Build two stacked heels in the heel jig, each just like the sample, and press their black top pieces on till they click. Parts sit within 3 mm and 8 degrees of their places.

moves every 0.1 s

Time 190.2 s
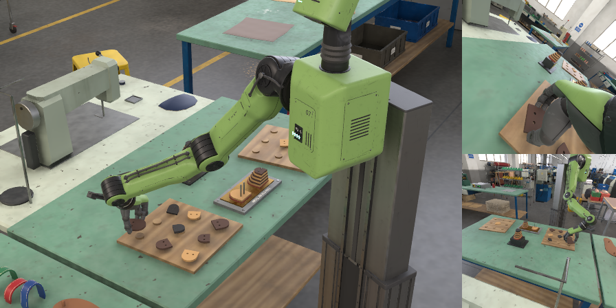C530 R422807680502600505536495593050t515513624i524576625m506579625r490543556e482736663

B475499534
B468499544
R502498500 B462498553
R501499499 B455497561
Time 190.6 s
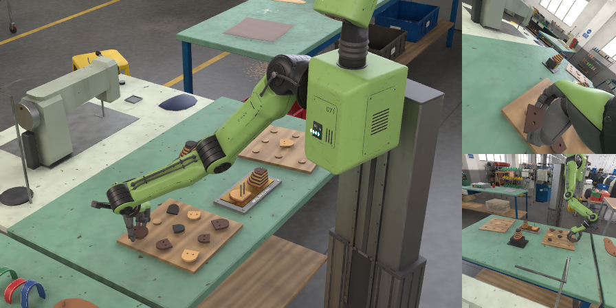C530 R426807669501600505524495597050t515513625i524576625m506579625r490543555e487736660

B450497568
B446497571
B444496576
B443496579
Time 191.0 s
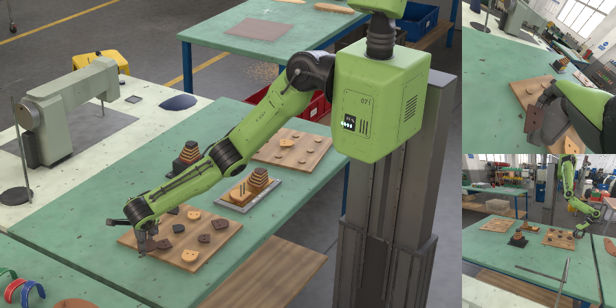C530 R435807651500600505502495600050t515513625i524576625m506579625r490543555e496736656

B442496579
B443496577
B446496574
B449496569
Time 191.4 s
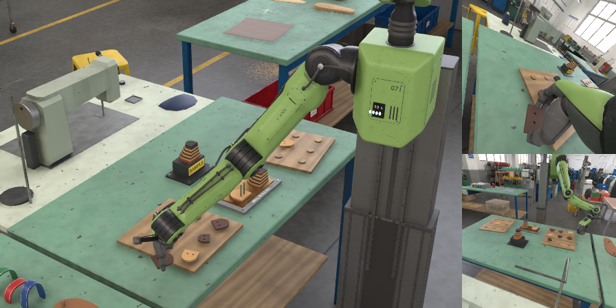C530 R449807635499600505479495598050t515513625i524576625m506579625r490543555e507736653

B454497561
B460497553
B467498544
R499501499 B474499534
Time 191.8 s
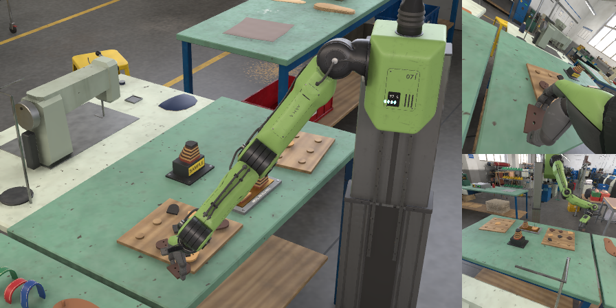C530 R461806625498600505462495593050t515513625i524576625m506579625r490543555e515736654

B482499522
B490499513
R499501500 B494499502
B488499490
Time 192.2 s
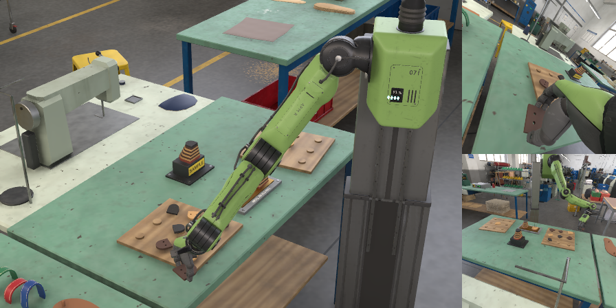C530 R464807625498600505459495591050t515513625i524576625m506579625r490543555e517736655

B474500477
B460501463
R501497507 B450502453
R501498506 B443502447
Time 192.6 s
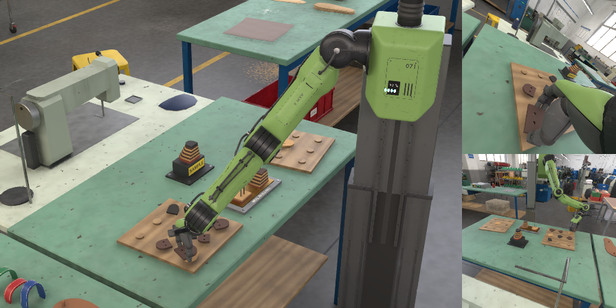C530 R463807653498600506467494594050t515513625i524576625m507579625r490543555e520736679

B439503444
B438503443
B442503447
B449503453
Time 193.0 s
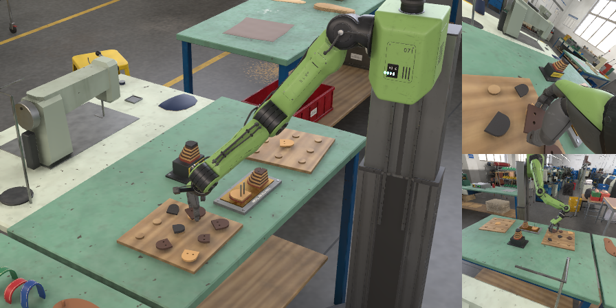C530 R469807703499600505482495598050t515513625i524576625m507579625r490543555e528736719

B459502461
B470501474
R499500496 B484501487
R499500495
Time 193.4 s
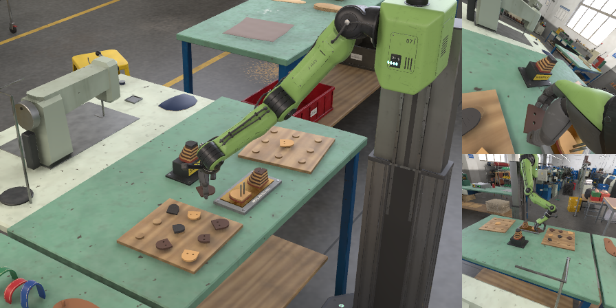C530 R475807729499600505491495599050t515513625i524576625m507579625r490543555e535736739

hold
hold
Rt502533492i499484497m499484496
hold
